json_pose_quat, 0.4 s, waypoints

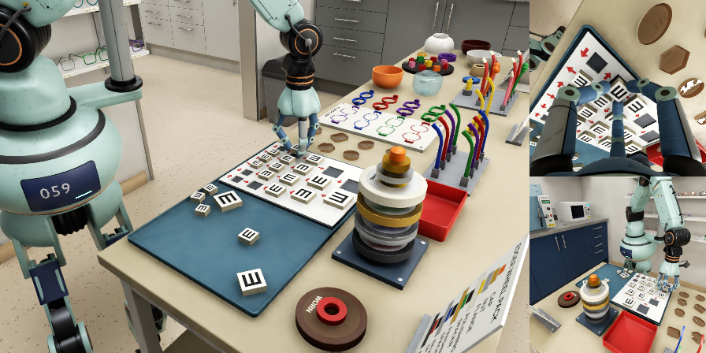R 239 490 36, 0 0 -100, 83 56 0, 28, tips 0 -21 146, 20 12 146, -19 11 146. Base. Camera 905 -59 485, -70 48 -52, 57 82 -2
{"arm": {"position": [0.239, 0.490, 0.036], "rotation": [0.001, 0.471, 0.882, 0.000], "gripper": 0.028, "thumb": [0.000, -0.021, 0.146], "index": [0.020, 0.012, 0.146], "middle": [-0.019, 0.011, 0.146]}, "base": [0.000, 0.000, 0.000]}

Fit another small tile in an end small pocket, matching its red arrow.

{"arm": {"position": [0.239, 0.489, 0.031], "gripper": 0.013, "thumb": [0.000, -0.013, 0.143], "index": [0.009, 0.007, 0.142], "middle": [-0.008, 0.005, 0.141]}}
